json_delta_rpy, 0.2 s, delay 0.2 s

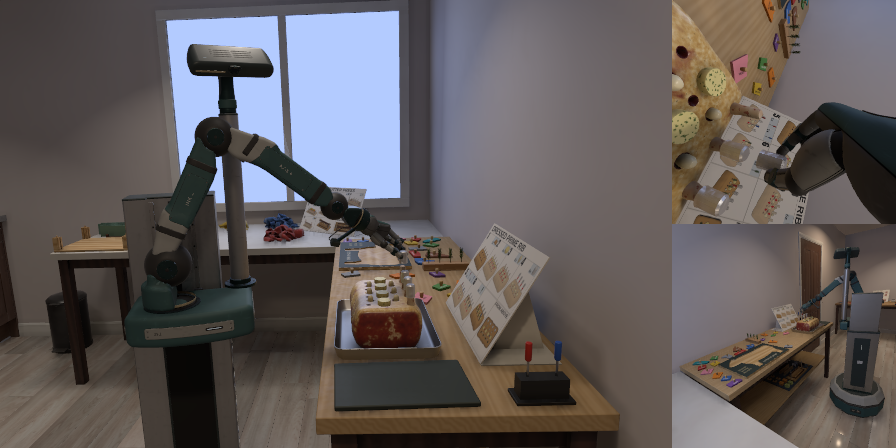R 44 623 220, 50 58 -64, -76 65 -1, 9, tips 15 30 125, 16 65 126, 6 44 71. Base. Camera 1293 188 559, -96 19 -19, 20 98 -3

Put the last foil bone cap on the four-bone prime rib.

{"arm": {"position": {"x": -14.6, "y": 5.0, "z": -3.9}, "rotation": {"roll": -0.4, "pitch": -0.1, "yaw": 1.1}, "grip": 0.00}}
